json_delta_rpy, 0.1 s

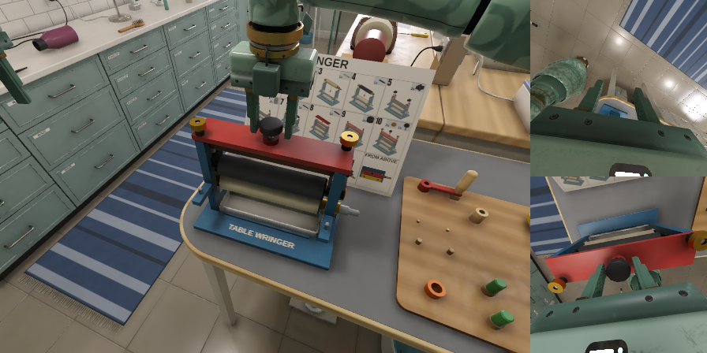R 532 41 255, 1 1 -100, -17 -98 -1, 47. L 496 464 286, -1 1 -100, 100 5 -1, 54. Base. Head 7 45. Camera 179 10 499, 70 8 -71, 12 -99 0

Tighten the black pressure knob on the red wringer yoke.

{"right": {"position": {"x": 0.1, "y": -0.7, "z": 0.2}, "rotation": {"roll": 0.2, "pitch": 0.0, "yaw": 11.1}}}
